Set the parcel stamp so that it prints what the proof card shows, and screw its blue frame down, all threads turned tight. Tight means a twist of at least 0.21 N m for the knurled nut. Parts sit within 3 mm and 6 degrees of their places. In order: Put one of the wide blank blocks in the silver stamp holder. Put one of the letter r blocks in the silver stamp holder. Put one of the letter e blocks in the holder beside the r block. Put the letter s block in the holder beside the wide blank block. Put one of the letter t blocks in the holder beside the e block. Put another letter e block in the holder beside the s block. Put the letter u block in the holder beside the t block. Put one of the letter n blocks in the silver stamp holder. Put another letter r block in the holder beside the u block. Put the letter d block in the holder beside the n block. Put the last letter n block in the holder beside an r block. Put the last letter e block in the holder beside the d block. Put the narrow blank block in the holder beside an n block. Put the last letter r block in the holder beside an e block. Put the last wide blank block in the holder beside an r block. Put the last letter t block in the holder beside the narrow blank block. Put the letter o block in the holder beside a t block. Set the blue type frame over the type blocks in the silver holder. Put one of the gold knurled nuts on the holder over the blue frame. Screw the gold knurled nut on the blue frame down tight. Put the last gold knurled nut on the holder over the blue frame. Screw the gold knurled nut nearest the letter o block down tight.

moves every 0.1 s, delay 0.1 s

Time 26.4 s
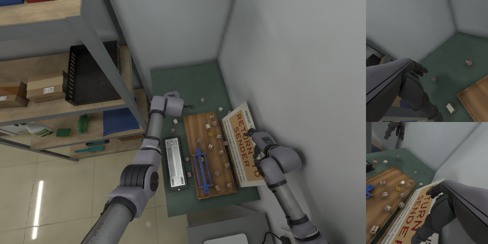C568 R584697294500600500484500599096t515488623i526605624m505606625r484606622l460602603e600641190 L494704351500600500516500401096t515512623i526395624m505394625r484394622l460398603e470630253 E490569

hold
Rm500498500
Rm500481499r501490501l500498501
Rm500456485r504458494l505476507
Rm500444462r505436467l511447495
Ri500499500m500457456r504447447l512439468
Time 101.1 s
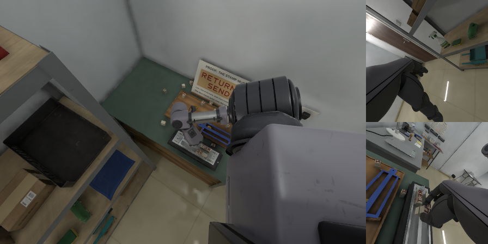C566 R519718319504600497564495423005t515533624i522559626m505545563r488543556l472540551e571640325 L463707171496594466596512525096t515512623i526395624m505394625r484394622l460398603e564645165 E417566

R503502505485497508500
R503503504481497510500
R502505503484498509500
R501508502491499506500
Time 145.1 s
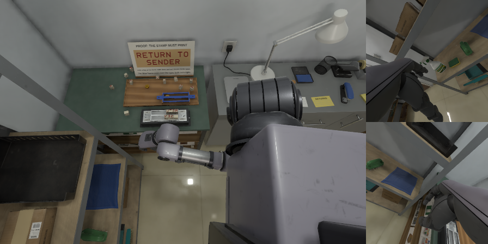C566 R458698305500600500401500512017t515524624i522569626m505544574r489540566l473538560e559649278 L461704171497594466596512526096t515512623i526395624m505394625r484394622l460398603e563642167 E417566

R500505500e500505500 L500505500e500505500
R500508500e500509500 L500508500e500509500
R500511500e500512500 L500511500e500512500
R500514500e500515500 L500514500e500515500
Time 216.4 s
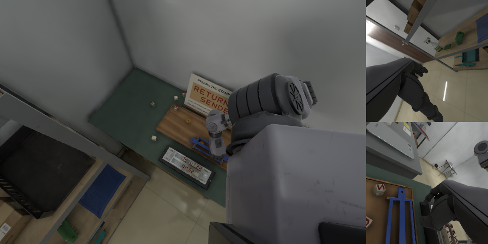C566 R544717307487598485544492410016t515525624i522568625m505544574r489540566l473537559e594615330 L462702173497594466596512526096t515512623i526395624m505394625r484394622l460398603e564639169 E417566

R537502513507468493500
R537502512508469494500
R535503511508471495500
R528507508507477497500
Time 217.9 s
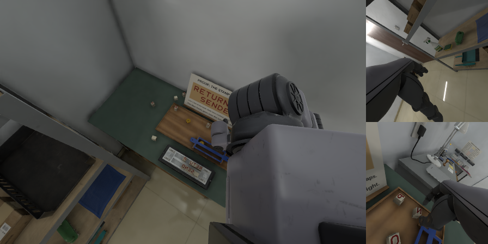C566 R568723315504600500590496457016t515525624i522568625m505544574r489540566l473537559e598623305 L462702173497594466596512526096t515512623i526395624m505394625r484394622l460398603e564639169 E417566

R506515500499500499500t500502500i500499500
R505516500t500506500i499496500
R502513501500500500500
R500508500t500505500i499496500
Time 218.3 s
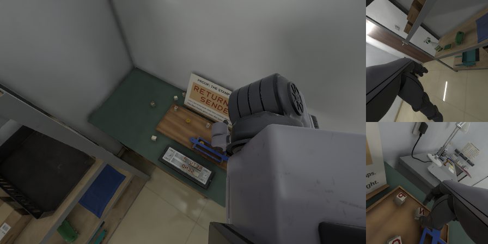C566 R570728315505600499590495457014t515527624i522567625m505544574r489540566l473537559e596625304 L462702173497594466596512526096t515512623i526395624m505394625r484394622l460398603e564639169 E417566

Rt500504500i499496500
R500500500t500504500i499496500
Rt500505500i500498500
Rt501505499i500496499
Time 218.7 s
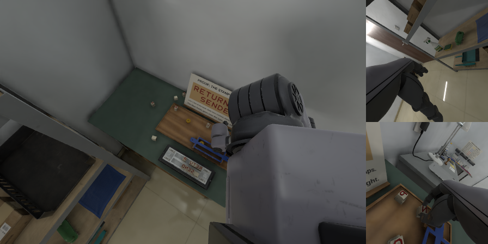C566 R570730315505600499590495457007t515532625i522563626m505544574r489540566l473537559e595626303 L462702173497594466596512526096t515512623i526395624m505394625r484394622l460398603e564639169 E417566

Rt501509497i499491497m500500497r500501498l500501498
R500499500t502513495i499485495r500500497l500500497
R500492500m500500497
R499483500500501500500t503514496i499485495m500500497r500500497l500500498
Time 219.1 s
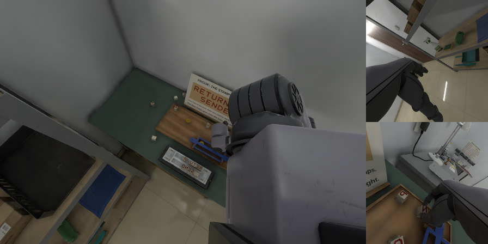C566 R570730315505600499590495457005t514534624i522562626m505544572r489540564l473538557e595626303 L462702173497594466596512526096t515512623i526395624m505394625r484394622l460398603e564639169 E417566

R494473500500506500500m500500497r500500497l500500498
R485467498500512500500m500500497l500500498
R473472496500520500500m500500497r500500497l500500498
R463482494499527500500
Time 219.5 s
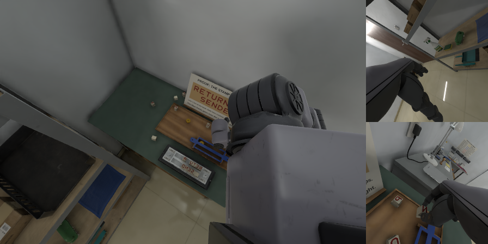C566 R567720315505600499586495449004t513534624i522561626m505544568r489540561l473538555e599620309 L462702173497594466596512526096t515512623i526395624m505394625r484394622l460398603e564639169 E417566

R458491493499531500500m500500497r500501497l500501498
R456494493499533500500
R458496493499533500500m500500497r500501498l500501498
R456496493500534501500
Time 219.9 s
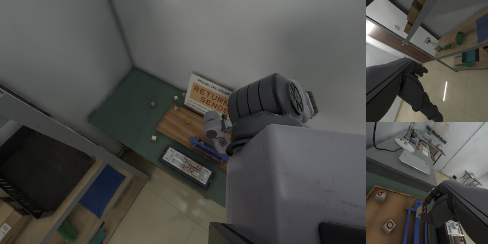C566 R550714312504600497557495418004t513534624i522561626m505544565r488541557l473538553e594619324 L462702173497594466596512526096t515512623i526395624m505394625r484394622l460398603e564639169 E417566

R456496493500534501500
R455496493499534501500m500501499r500502499l500501499
R456497493499534501500
R457497493500533501500
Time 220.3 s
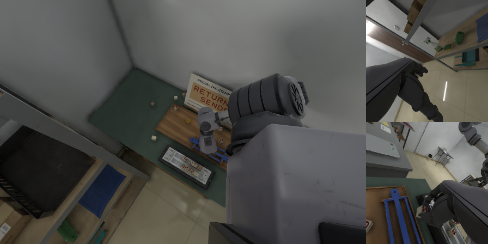C566 R532712309502600496511495401004t513534624i522561625m505544563r488542556l472539551e589618332 L462702173497594466596512526096t515512623i526395624m505394625r484394622l460398603e564639169 E417566

R457497493500533501500
R456496493500533501500
R457496493500533501500
R457497493500533501500t505515496
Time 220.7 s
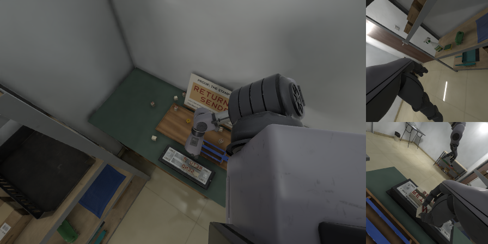C566 R511710305500600495458496410005t513533624i522561625m505545563r488543556l472540551e588623326 L462702173497594466596512526096t515512623i526395624m505394625r484394622l460398603e564639169 E417566

R464498494500528500500
R473500495501521501500
R484505498501512501500
R493509499500505501500
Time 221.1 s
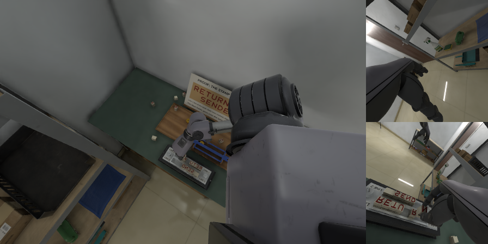C566 R498710303498600496429496429005t515533625i522561626m505545563r488543556l472540551e587629316 L462702173497594466596513526096t515512623i526395624m505394625r484394622l460398603e564639169 E417566

hold
R500502500
hold
hold
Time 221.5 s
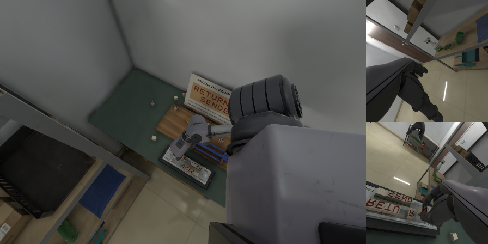C566 R497712303497600496426495432005t515533625i522561626m505545563r488543556l472540551e586631313 L462702173497594466596512526096t515512623i526395624m505394625r484394622l460398603e564639169 E417566

hold
R500502501501498500500
R499505503501497500500
R499510502
R500513501500499500500
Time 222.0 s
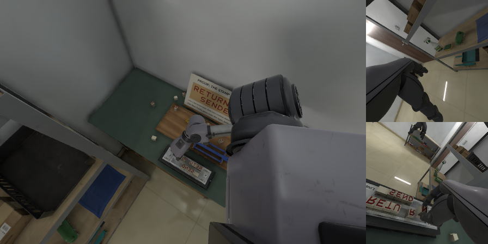C566 R496714304497600497428496430005t515533625i522561626m505545563r488543556l472540551e585632313 L462702173497594466596512526096t515512623i526395624m505394625r484394622l460398603e564639169 E417566

R501513499
R501511500
R501508499
R503505498t503515495
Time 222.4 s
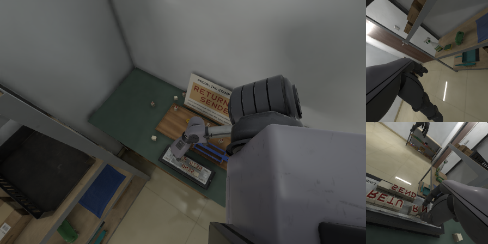C566 R497718303497600496429496430005t515533625i522561626m505545563r488543556l472540551e583633312 L462702173497594466596512526096t515512623i526395624m505394625r484394622l460398603e564639169 E417566

R506503497
R508502496
R509501495
R509501495
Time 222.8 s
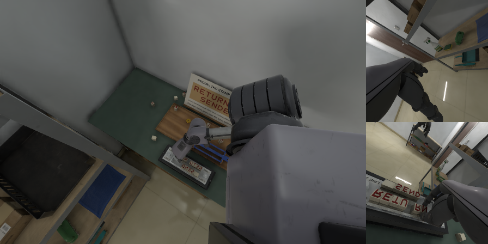C566 R499720302497600496429496430005t515533625i522561626m505545563r488543556l472540551e585633310 L462702173497594466596512526096t515512623i526395624m505394625r484394622l460398603e564639169 E417566

R508502496
R505502497
R503501499
R501501500
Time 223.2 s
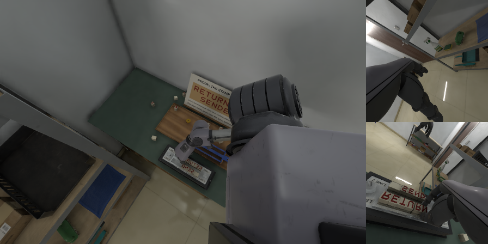C566 R502721300497600496429496430005t515533625i522561626m505545563r488543556l472540551e586632308 L462702173497594466596512526096t515512623i526395624m505394625r484394622l460398603e564639169 E417566

hold
hold
R501500501t502511496i499489496
R501499501t501504499i500496499
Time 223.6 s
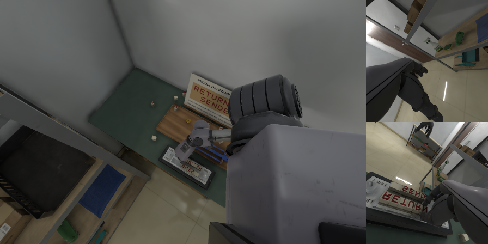C566 R502721300497600496429495430005t514534624i522561626m505545563r488543556l472540551e587632309 L462702173497594466596512526096t515512623i526395624m505394625r484394622l460398603e564639169 E417566

Rt500499500i500501500
hold
R501500501t500499500
Rt500499500i500500499
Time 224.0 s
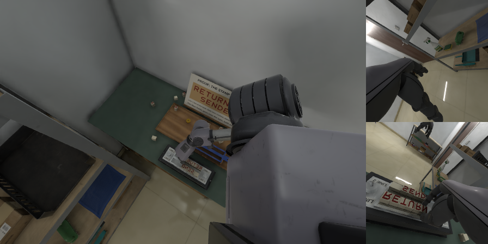C566 R502721301497600496429496430007t514532625i522564626m505545563r488543556l472540551e587632309 L462702173497594466596512526096t515512623i526395624m505394625r484394622l460398603e564639169 E417566

Rt500497500i500502500
Rt500496500i500503500
Ri500503500
hold
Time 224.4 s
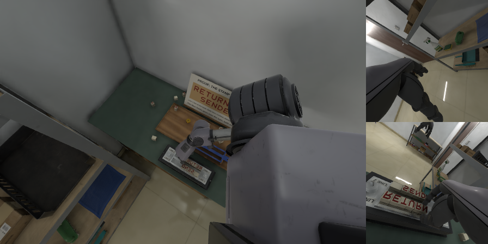C566 R502721301497600496429496430011t514529625i522566626m505545563r488543556l472540551e587632309 L462702173497594466596512526096t515512623i526395624m505394625r484394622l460398603e564639169 E417566

Rt501498500i500499500m500499503r500499503l500499502
Rt501499500m500499506r500497506l501498505
Rr500497506l501498507
R499499500t500499500i500501500m500500506r500498506
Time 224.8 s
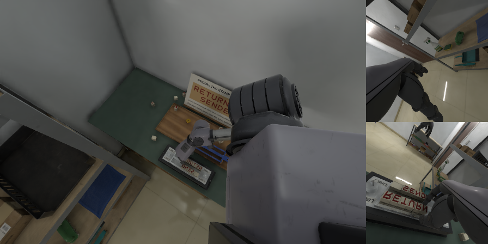C566 R502721301497600496429496430013t515527625i522566626m505544567r488541560l473538554e587632309 L462702173497594466596512526096t515512623i526395624m505394625r484394622l460398603e564639169 E417566

R499492501i500501500m500500506r500500505l500500504
R497486503501502500500r500500504
R491484514501508501500m500500503
R483486526502515503500
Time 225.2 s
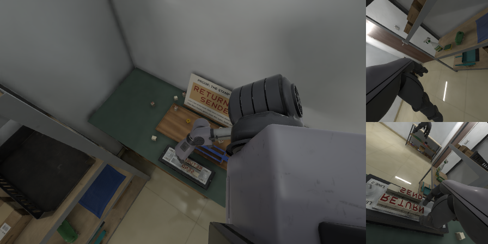C566 R501716303497600497425496434014t515527625i522567626m505544573r489540566l473538559e588630312 L462702173497594466596512526096t515512623i526395624m505394625r484394622l460398603e564639169 E417566

R477488538503520504500
R473489544504524505500
R470489548505526505500
R470489548506527504500
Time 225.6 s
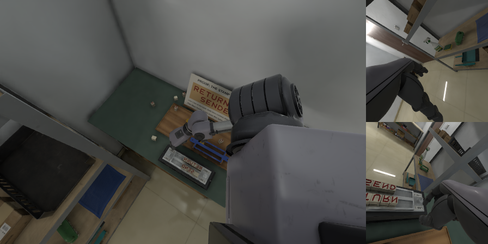C566 R491711319492600503409494458014t515527625i522567626m505544574r489540566l473538559e587628318 L462702173497594466596512526096t515512623i526395624m505394625r484394622l460398603e564639169 E417566

R471490548507527504500
R472491549507528504500
R476493552508530503500
R482495554509531502500
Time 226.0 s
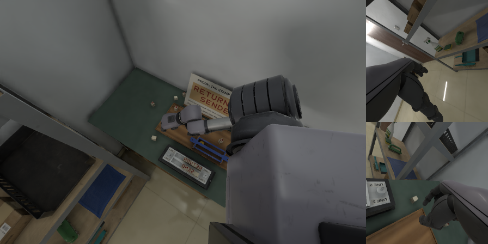C566 R479707341491598515400491496014t515527625i522567626m505544574r489540566l473538559e582631321 L462702173497594466596512526096t515512623i526395624m505394625r484394622l460398603e564639169 E417566

R490499556509533501500
R497501556509533500500
R505504556510533499500
R511507556510533498500
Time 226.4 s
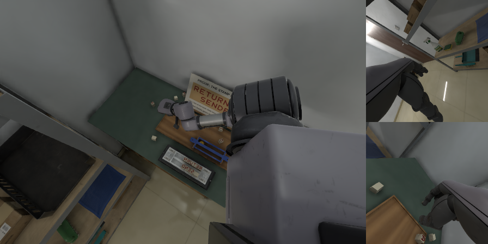C566 R476707365501596529410489542014t515527625i522567626m505544574r489540566l473538559e573635324 L462702173497594466596512526096t515512623i526395624m505394625r484394622l460398603e564639169 E417566

R518510553508532497500
R524512553508532497500
R527513551507531496500
R528514550507531495500
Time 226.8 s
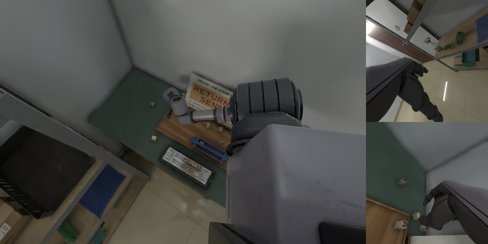C566 R485711388520592534437485576014t515527625i522567626m505544574r489540566l473538559e563637328 L462702173497594466596512526096t515512623i526395624m505394625r484394622l460398603e564639169 E417566

R527514548506529494500
R525515545505526494500
R521520533503519496500
R514524518502511497500
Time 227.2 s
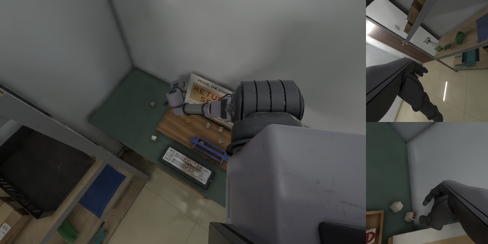C566 R497718409539587528473482594014t515527625i522567626m505544574r489540566l473538559e544640332 L462702173497594466596513526096t515512623i526395624m505394625r484394622l460398603e564639169 E417566

R509522507501505498500
R504515502
R502507501
hold
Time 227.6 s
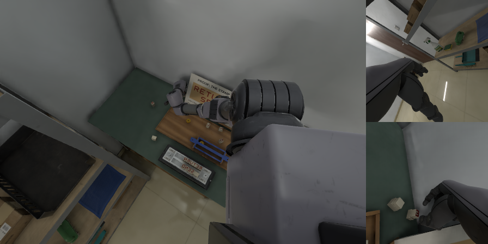C566 R500725411542586527477481595014t515527625i522567626m505544574r489540566l473538559e537641331 L462702173497594466596512526096t515512623i526395624m505394625r484394622l460398603e564639169 E417566

hold
hold
hold
R502505502
R503510503
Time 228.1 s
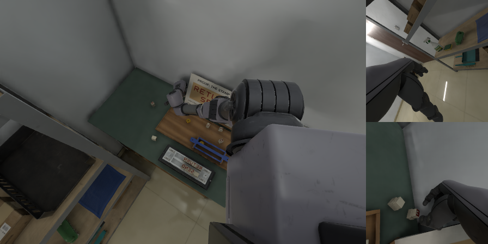C566 R500725411542586527476481595014t515527625i522567626m505544574r489540566l473538559e537641331 L462702173497594466596512526096t515512623i526395624m505394625r484394622l460398603e564639169 E417566

R503512503
R503513502t500503500i500498500
R502511501t500506500i499494500
R502508501
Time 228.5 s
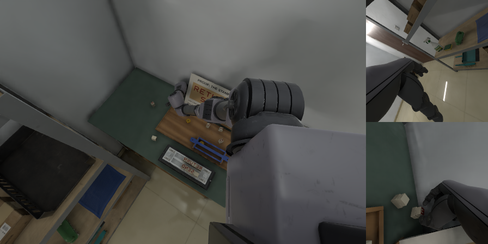C566 R501731412542586527476481595011t515529625i522565626m505544574r489540566l473538559e529641330 L462702173497594466596512526096t515512623i526395624m505394625r484394622l460398603e564639169 E417566

R501504501t500505500i499494500
Rt500501499i500498499
Rt501506498i499493498m500500499r500500499
R501501499t502512496i499488495m500500497r500500497l500500498
Rt502515496i499486495
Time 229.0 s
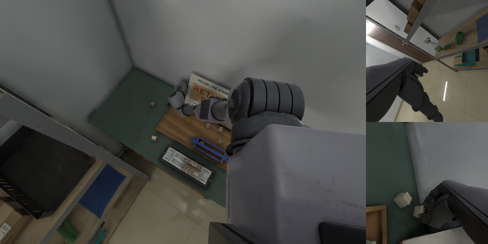C566 R501732412542586527476481595007t514531624i522561626m505544574r489540566l473538559e528641330 L462702173497594466596512526096t515512623i526395624m505394625r484394622l460398603e564639169 E417566

Rt502514496m500500497r500500497l500500497
R500499500m500500497r500500497
R499493500m500500497l500500498
R497486499m500500497r500500497l500500498
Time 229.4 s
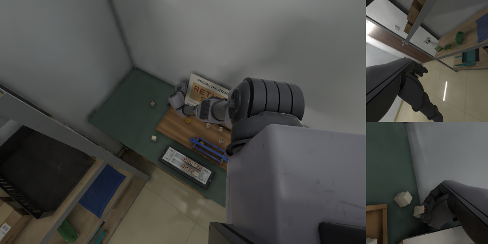C566 R501732412542586527476481595005t514533624i522560625m505544569r489540562l473538556e530641330 L462702173497594466596512526096t515512623i526395624m505394625r484394622l460398603e564639169 E417566

R495480496500501500500
R493478492500503500500t504514496m500500497r500501497l500501498
R491480485499505500500
R489483478499507500500m500500497r500501498l500501498
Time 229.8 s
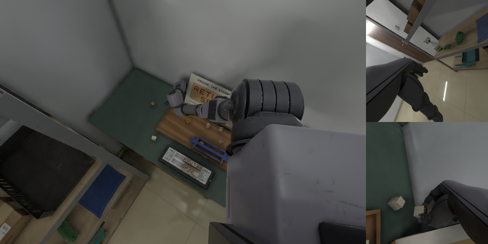C566 R499724410542587527478481596005t514533624i522560625m505544567r489540559l473538554e537641330 L462702173497594466596512526096t515512623i526395624m505394625r484394622l460398603e564639169 E417566

R486490465500512500500
R484498455500517499500m500501498r500501498l500501498
R482502449500519499500
R481503446500520500500
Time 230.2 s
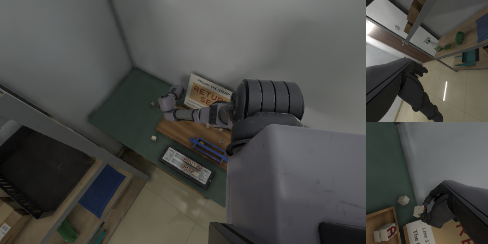C566 R494720396546587519495482598005t514533624i522560625m505544564r488542557l473539552e535644325 L462702173497594466596512526096t515512623i526395624m505394625r484394622l460398603e564639169 E417566

R482504447500520500500
R481504447500520499500
R483505451500519499500
R485508457500517500500
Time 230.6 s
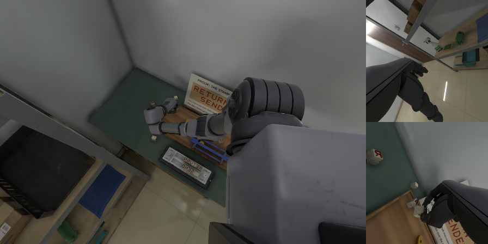C566 R486721369550587503527482594005t514533624i522560625m505545563r488542556l472540551e518647310 L462702173497594466596513526096t515512623i526395624m505394625r484394622l460398603e564639169 E417566

R491515473500511500500
R495519486500505499500
R498517495
R499513498
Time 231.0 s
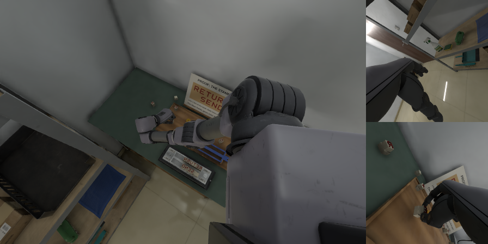C566 R482727359550586496540481590005t514533624i522560625m505545563r488542556l472540551e509645307 L462702173497594466596513526096t515512623i526395624m505394625r484394622l460398603e564639169 E417566

hold
R500502501
hold
hold
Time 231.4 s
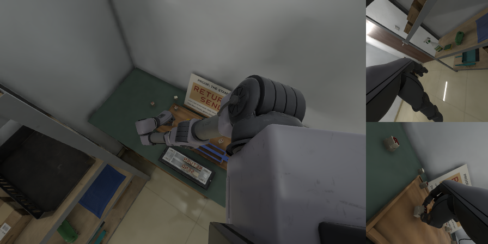C566 R482730358550586496540481590005t514533624i522560625m505545563r488542556l472540551e505643306 L462702173497594466596512526096t515512623i526395624m505394625r484394622l460398603e564639169 E417566

hold
Rt503510497i499490497r500501500
Rt501503499i500497499r500501500
Rt500499500i500501500r500499500
Rr500499500
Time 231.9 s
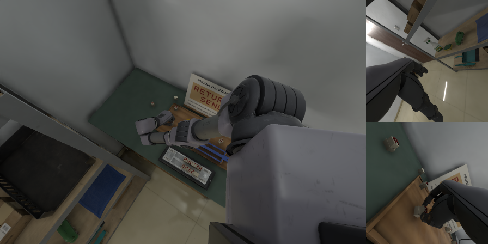C566 R482730358550586496540481590006t514532624i522561626m505545563r488543556l472540551e505643306 L462702173497594466596512526096t515512623i526395624m505394625r484394622l460398603e564639169 E417566

Rt500499500i500501500
Rt500499500
Rt500497500i500503500
Rt501494500i501505500m500499503r500499503l500499502
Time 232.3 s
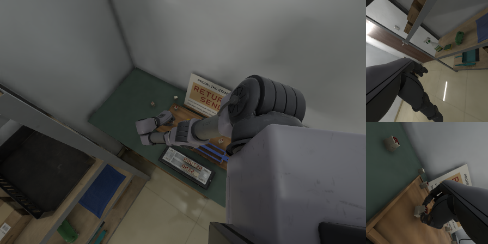C566 R482730358550586496540481590008t513531624i522563626m505545563r488542556l472540551e505643307 L462702173497594466596512526096t515512623i526395624m505394625r484394622l460398603e564639169 E417566

Rt501495500m500499507r500499505l500499504
Rm500498507r500500507l501498505
R500498500t501499500m500500506r500499506l500499505
R500491500m500500505r500499505l500499504
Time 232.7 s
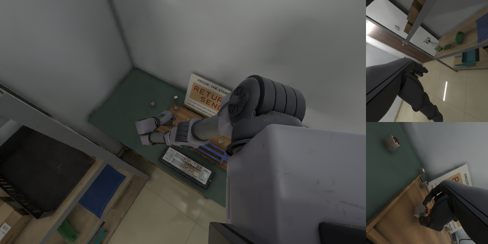C566 R482730358550586496540481590015t514526624i522567626m505543569r489541560l473538555e505643307 L462702173497594466596512526096t515512623i526395624m505394625r484394622l460398603e564639169 E417566

R500482500l500500503
R501469499r500500502
R503460496500498500500
R508465487500491502500
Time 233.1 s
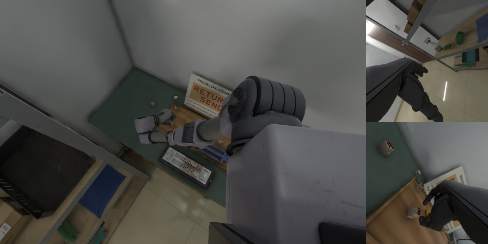C566 R482720358550587496539481590016t515525624i522568626m505543574r489540565l473538559e517647306 L462702173497594466596512526096t515512623i526395624m505394625r484394622l460398603e564639169 E417566

R515479478500483503500
R520491471499478503500
R520498469499477503500
R520500468500476503500
